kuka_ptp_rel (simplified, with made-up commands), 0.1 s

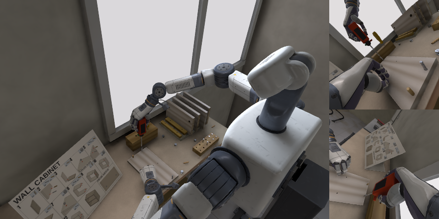R joints 84 19 -103 72 111 -40 -35, 606 32 206, 1 3 -100, 24 97 3, 36, tips 12 23 124, 21 73 125, 4 75 125, -13 69 121, -28 71 109. L joints 15 48 -68 108 -36 -29 81, 442 113 33, 37 -22 -90, -78 45 -43, 2, tips 15 -39 124, 24 -56 125, 6 -56 125, -10 -41 66, -21 -39 59. Torso joints 918. Base. Camera -71 545 1031, 54 -55 -64, -69 -73 4

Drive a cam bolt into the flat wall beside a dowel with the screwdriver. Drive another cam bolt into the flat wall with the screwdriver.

R: PTP_REL {A1 -0.84, A2 -0.51, A3 1.58, A4 -1.64, A5 1.15, A6 -2.70, A7 -4.89}
R: GRIP(21.4)
L: PTP_REL {A1 0.03, A2 -0.02, A3 -0.03, A4 0.01, A5 0.04, A6 -0.05, A7 -0.05}
L: GRIP(19.6)
